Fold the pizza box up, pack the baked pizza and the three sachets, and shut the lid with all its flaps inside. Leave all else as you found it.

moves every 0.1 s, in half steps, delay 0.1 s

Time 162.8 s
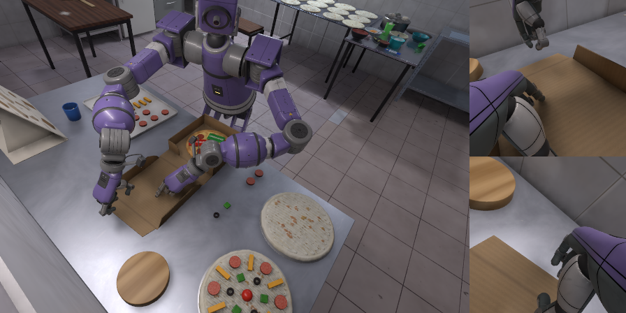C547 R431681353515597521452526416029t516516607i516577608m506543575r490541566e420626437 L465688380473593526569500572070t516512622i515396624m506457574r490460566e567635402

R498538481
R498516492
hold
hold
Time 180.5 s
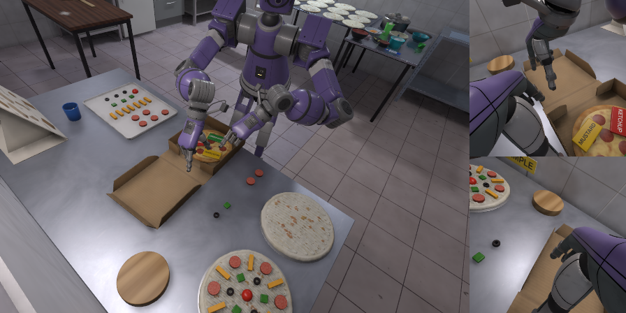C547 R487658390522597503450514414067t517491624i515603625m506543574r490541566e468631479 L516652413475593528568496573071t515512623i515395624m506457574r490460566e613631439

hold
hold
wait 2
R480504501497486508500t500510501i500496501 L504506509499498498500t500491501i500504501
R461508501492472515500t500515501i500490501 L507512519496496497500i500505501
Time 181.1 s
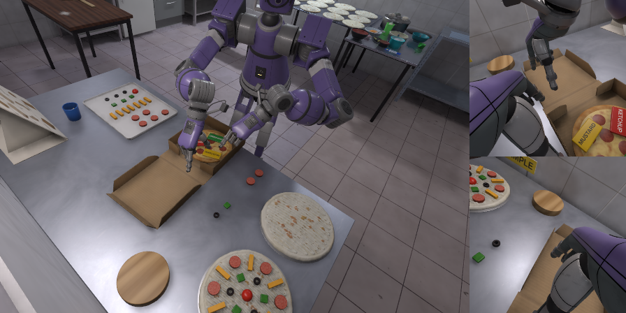C547 R487658390521598503451513414070t515488623i515605624m506543574r490541566e468631479 L516652413475593528568496573070t515512623i515396624m506457574r490460566e613631439

R452510501491468518500t500516501i500488501 L508514521496496495500i500505501
R452510501491468518500t500514500i500491499 L508512521496496495500i500501499
R452512501493468517500t500514500i500490499 L509512520496496495500
R452512501491468518500t500514500i500488500 L509514520496496495500
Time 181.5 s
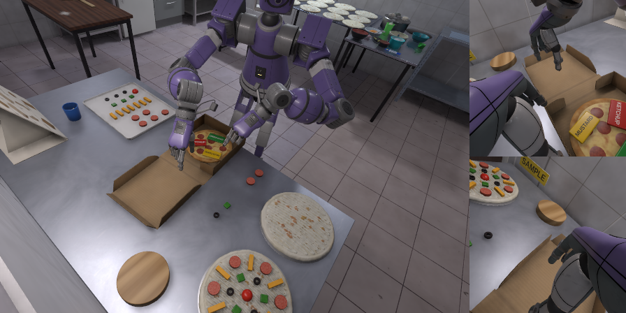C547 R475660390506600500475501403041t515510624i515589625m506543574r490541566e460632485 L518655418477595524565497576056t515503624i515407627m506457574r490460566e616633440

R453512503491468518500t500513500i500487500 L508514521497496495500
R453512503491468518500t500508500i500487500 L508514521497496495500
R452510501491468518500t500501500i500495500 L508512521496496495500t500499500i500493498
R450510502491466518500t500501500i500496500 L509514523496496495500t500494501i500497499m500500499r500500499
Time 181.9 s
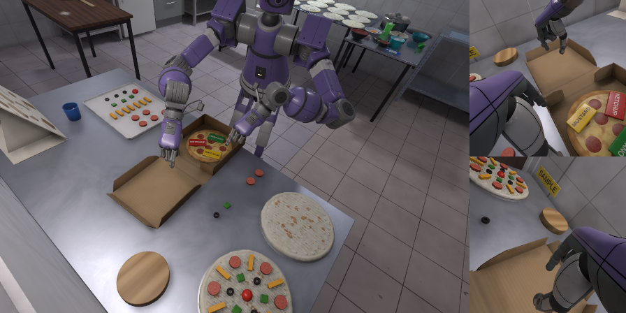C547 R464663390493599492500492400022t515522624i515574625m506543574r490541566e454632490 L520658422480596520563497578056t515503624i515406627m506457574r490460566e617634442

R453512503493468517500i500497500 L509514523497498495500t500500501i500494498m500499500r499500500
R451512504491468518500t501510498i501488498m500500498r500500498 L508514521497496495500i500497498r500500501
R453512503491468518500t500501500i500499500m500501500r500499500 L509514520496496495500r500500501
R450512502492468520500t501509499i501492499m500500499r500500499 L508514521496496495500i500497498
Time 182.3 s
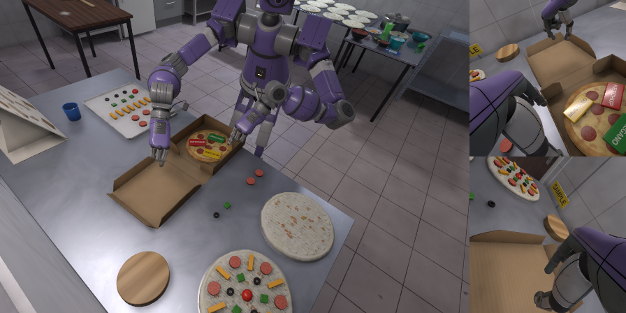C547 R454665391484598484522488403014t515526623i516567624m506543573r490541565e450632493 L522661426483597517561497579056t515503625i515406627m506456574r490460566e618635442

R452512501492468520500t500496501i499504501m500500501r500500501 L508514521495496494500i500496498
R451512504491466518500 L508514521496496495500
R451512504491466518500 L508514521497496495500t500499500i500494498r500500499
R451512504491468518500 L509514520497496495500t500490501i500503500m500501498r500500498
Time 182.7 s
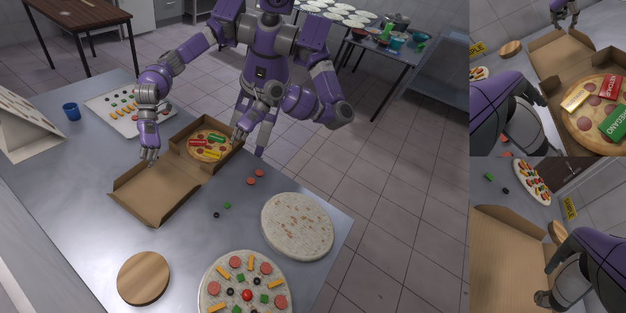C547 R443667391477593473547487413017t515524624i515570625m506543574r490540566e447631496 L524664431486598514558497581056t515503625i515407627m506456574r490460567e618637444

R450512502491468518500 L509514520496498495500t500479501i500514501m500500497r500500497
R452514501492468520500 L508516521496498495500t501475500i501520501m500500497r500500497
R459530502493472517500 L506516517497496495500m500500497r500500497
R466544503493476514500 L504518513t499519498i499479496m500500503r500500502
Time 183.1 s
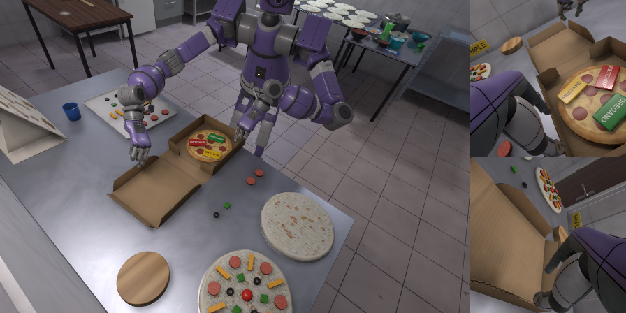C547 R431671391472587460569489429019t515523624i515570625m506543574r490540566e447630495 L526668435489599510556497583020t516479626i516430629m506456571r490460563e618639445

R481536502 L503512507i499475497
R494512501 Li499477497m500500503r500500503
Li500489497
hold
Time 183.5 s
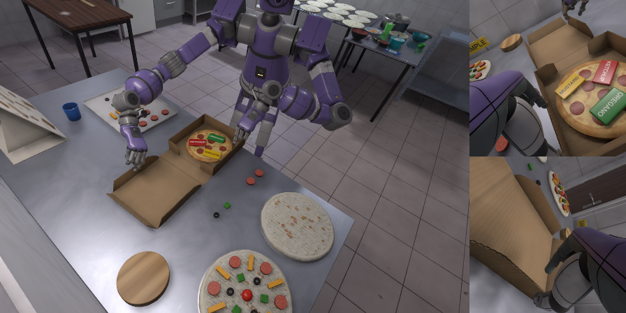C547 R429676391472586457574491433019t515523624i515570625m506543574r490540566e449631494 L526669436490599510555497583054t515502624i515409628m506456574r490460566e618640446

Li500495498
hold
R499500498 L499500498i499496498
R496498497
L499498498i500496498
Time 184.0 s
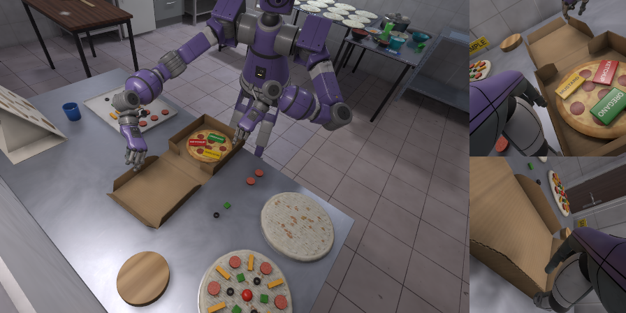C547 R429676391472586457574491433019t515523624i515570625m506543574r490540566e449630493 L526669436490599510555497583056t515504624i515408627m506456574r490460566e618640446

Li500496498
Li500496498
Li500495498
R501512502t500506500i500495500 L500508500i500495498e502496499
R501532502 L501520502
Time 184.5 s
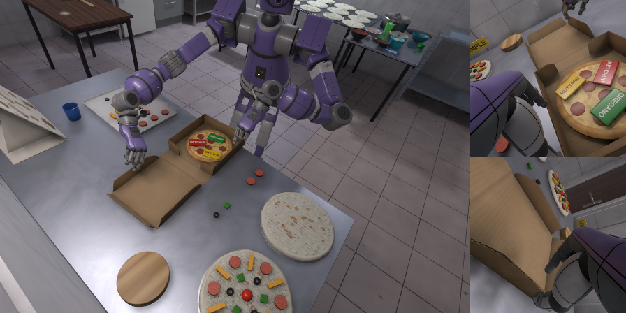C547 R429676391471586457574491433019t515523624i515570625m506543574r490540566e449630493 L526669436490599510555497583056t515504624i515407627m506456574r490460566e618640445

R501542502i500495500 L501526502i500496498
R501536502t500504500i500495500 L501526502i500496498
R500524500t499504500i500495500 L502524499i500496498
R500514500i500495500 L500522500i500496498
